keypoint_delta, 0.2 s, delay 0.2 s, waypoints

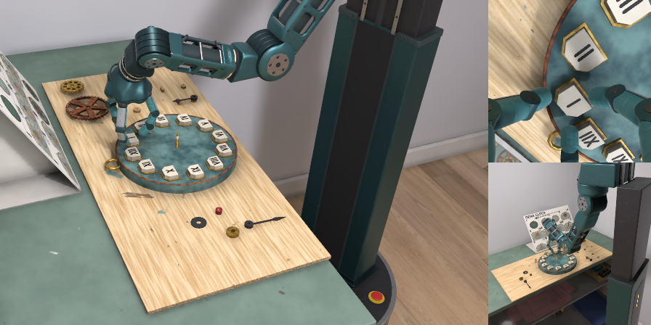R -180 830 1197, 0 100 0, 77 0 -64, 41, tips 0 -29 152, 25 15 153, -25 14 153. Base. Camera 889, 5 60 80, 100 -9 0

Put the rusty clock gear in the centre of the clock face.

R500492500503501497496501503t500500500i500500500m500500500 B500500500
